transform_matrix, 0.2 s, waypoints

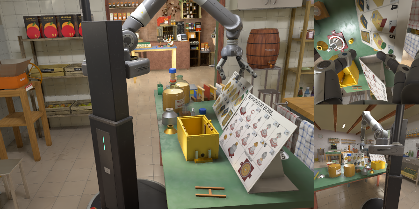R 409 -458 307, 0 0 -100, 42 -91 0, 50, tips 0 -38 176, 30 123 159, 0 35 178, -30 125 157. Base. Camera -925 -1012 629, 73 60 -32, 62 -78 -4
matrix: 0.907 0.421 -0.002 0.409 0.421 -0.907 -0.002 -0.458 -0.002 0.001 -1.000 0.307; gripper: 0.050; thumb: 0.000 -0.038 0.176; index: 0.030 0.123 0.159; middle: 0.000 0.035 0.178; ring: -0.030 0.125 0.157
base: 0.000 0.000 0.000

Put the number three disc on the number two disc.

matrix: 0.903 0.429 -0.002 0.402 0.429 -0.903 -0.002 -0.510 -0.002 0.001 -1.000 0.310; index: 0.030 0.125 0.156; ring: -0.030 0.124 0.157
